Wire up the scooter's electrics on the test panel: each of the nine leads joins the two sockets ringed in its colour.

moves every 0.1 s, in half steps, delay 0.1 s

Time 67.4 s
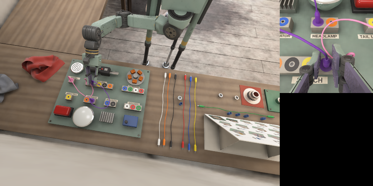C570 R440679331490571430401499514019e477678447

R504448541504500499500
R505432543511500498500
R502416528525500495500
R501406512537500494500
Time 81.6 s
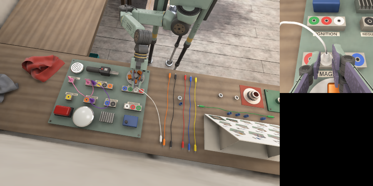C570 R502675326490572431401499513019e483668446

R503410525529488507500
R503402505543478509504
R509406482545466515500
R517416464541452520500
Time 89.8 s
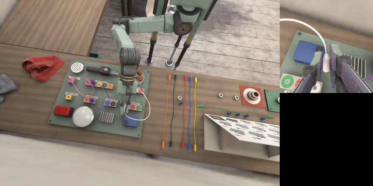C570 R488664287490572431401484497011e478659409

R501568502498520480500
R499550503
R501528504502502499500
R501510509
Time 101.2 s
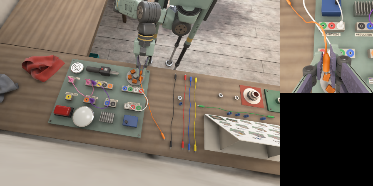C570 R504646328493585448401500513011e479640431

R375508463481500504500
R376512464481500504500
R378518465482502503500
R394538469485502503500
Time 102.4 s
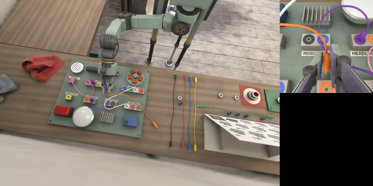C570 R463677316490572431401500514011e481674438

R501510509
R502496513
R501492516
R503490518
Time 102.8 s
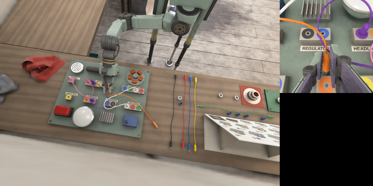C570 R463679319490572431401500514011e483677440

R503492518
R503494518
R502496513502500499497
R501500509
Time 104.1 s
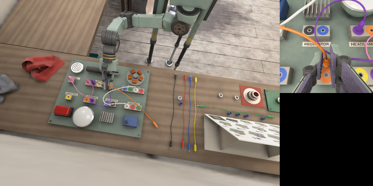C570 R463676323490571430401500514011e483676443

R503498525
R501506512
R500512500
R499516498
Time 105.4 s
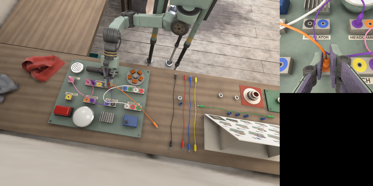C570 R464678327489570430401499514011e486679448

R501524497502494499500
R501522497503520501500
R501522497504534499500
R501522497505534497500
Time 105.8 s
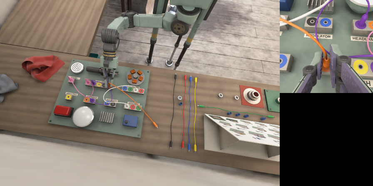C570 R464679327491570429401498511011e486680448

R501522497505510497500
R499518498505482497500
R499508498503480498500
R500498500504490499500
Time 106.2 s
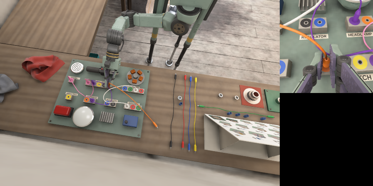C570 R464679327486570430402498518010e486679448

R500496500
hold
hold
R501498502500500500510
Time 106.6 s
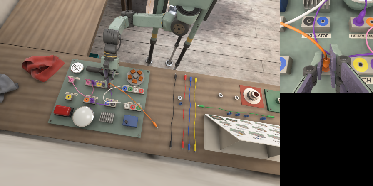C570 R464679327489572431401498514010e485678447

R501500502500500500509
hold
R499500503
R501486516
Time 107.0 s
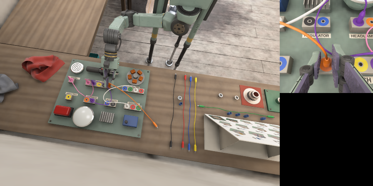C570 R464679327489572431401498514021e485678447

R504466531
R505442543505502497500
R505424543513504494500
R504412527526510489500
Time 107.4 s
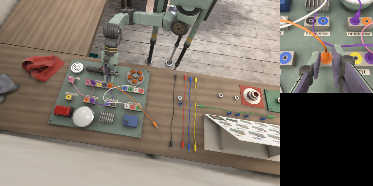C570 R465672333489573432401499514019e485674451

R503402505539516483504
R516402481542526476500
R532414466539538473500
R555446445528552471500
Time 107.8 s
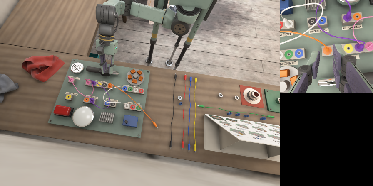C570 R466653335493587452404506526024e480647440

R575470429518564470500
R587490418510574472500
R590498416506576474500
R591500413506578474500
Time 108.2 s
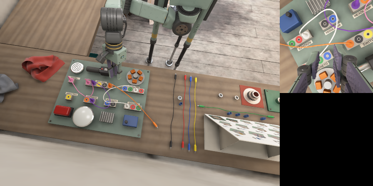C570 R480645321495595469427518565023e481629421

R592500415507578475500
R590500416507578478500e531462401
R592500415507578478500
R591500413505580479500
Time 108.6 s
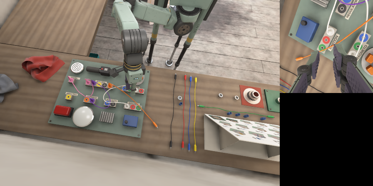C570 R499645303496597476476522594023e486619401

R593502414506580481500
R588512420507578483500
R578526427509574484500
R559556442509566489500
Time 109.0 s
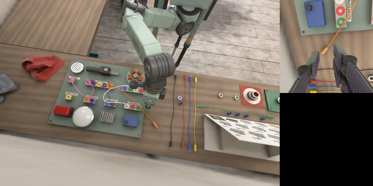C570 R518646286498599483533516593023e497613379

R540582460509554492500
R518600480509540492500
R504602492508530494500
R501600497508522494500
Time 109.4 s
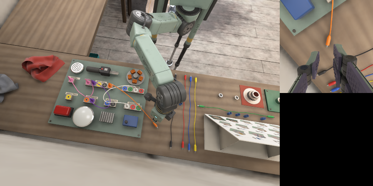C570 R527661277500600491567507574023e503617367

R502588499508518497500
R500570500506514498500
R498550501503512498500
R498524501
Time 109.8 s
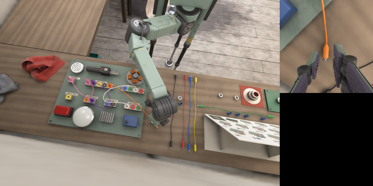C570 R527680276502600497577501563023e501624365

R498508501
hold
hold
R502514499
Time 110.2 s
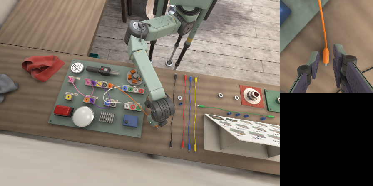C570 R527683276502600497579500561023e500626365

R501530497e495520496
R501538497e495524493
R501534497
R502520499
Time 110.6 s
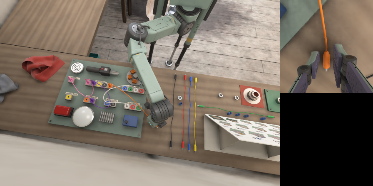C570 R527689276503600497579500561023e499629364

hold
hold
R500500500500500500486
hold
hold
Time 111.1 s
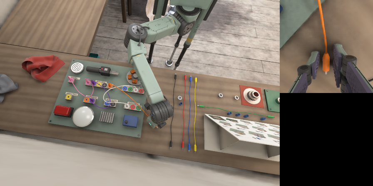C570 R527690276503600497579500561021e499630364

hold
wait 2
R498500501500500500497
hold
hold
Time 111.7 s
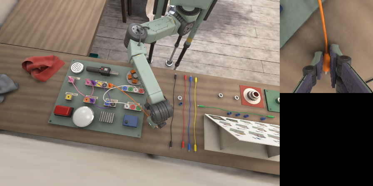C570 R527690276502600497579500561011e499630364

hold
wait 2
R500476500
R496450501498498501500
R479422505492486503500
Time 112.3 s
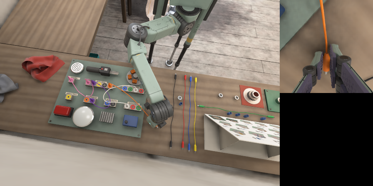C570 R527687276502600497579500561011e499629364

R456408511486472505500
R433398515477456509500
R415394518470444513500
R403394518469438519500e456500577
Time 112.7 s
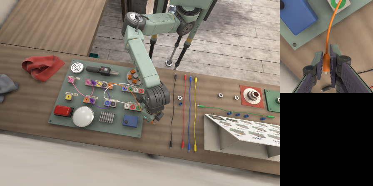C570 R517668278500599485562512577011e497622372

R397400520470438520500e457518571
R386420521473438524500e461518571
R373438524475440527500e467516572
R363464524479444529500
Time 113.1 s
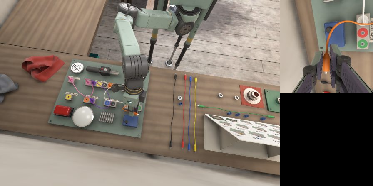C570 R495649283496593463520537591011e488622388

R361486523483450529500
R353498524484450530500
R355500525484452530500
R355502525486454532500
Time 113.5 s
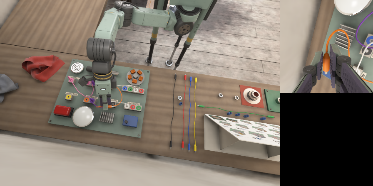C570 R466645288494587451478547585011e483628399

R356502524487456534500
R355502525488456535500
R357502526486456536500
R358508523486456539500
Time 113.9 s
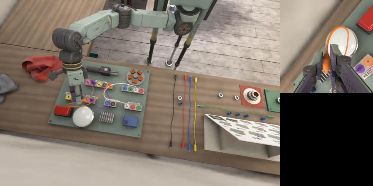C570 R436646293492580441443545569011e481634402

R367518522486456544500
R397542516490458548500
R423570512494458551500
R459586504501460543500
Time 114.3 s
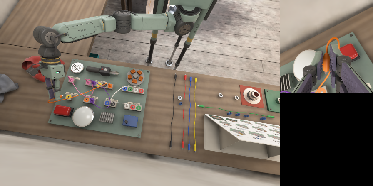C570 R411652298489572431414527542011e481638397

R483592500506462533500
R498590497507466527500
R500586500506474523500
R501570502503484515500
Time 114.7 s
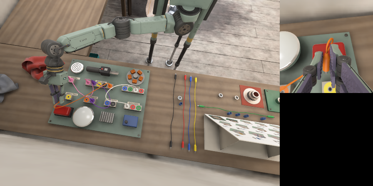C570 R407671298491572431402505518011e480648397

R501552502
R501528504
R500508507
R502496513
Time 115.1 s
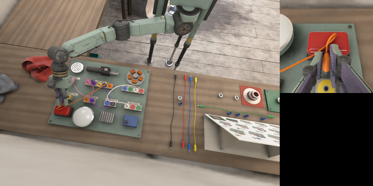C570 R407680299491572431401500514011e479655400

R504494517
R504492519
R503492518
R501494519
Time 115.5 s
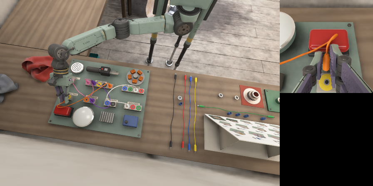C570 R408678302490571431401500514011e478656404

R501494516
R501478512
R501456504
R510436500501500502500
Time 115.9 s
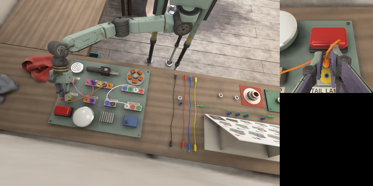C570 R408675305491572431401501514011e478655406

R527436496
R551454494
R576478491
R591498491
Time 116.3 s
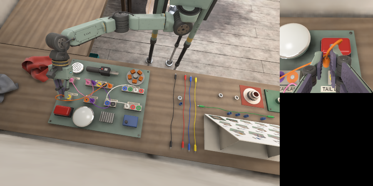C570 R415664304490572431401499514011e478650409

R592506490e495526542
R570526493
R544546494
R518550497
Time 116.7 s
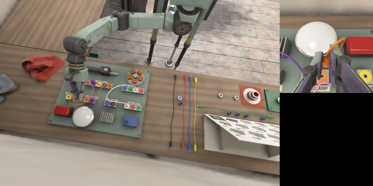C570 R432667302489572431401499514011e477655418

R507542500
R502524499
hold
hold
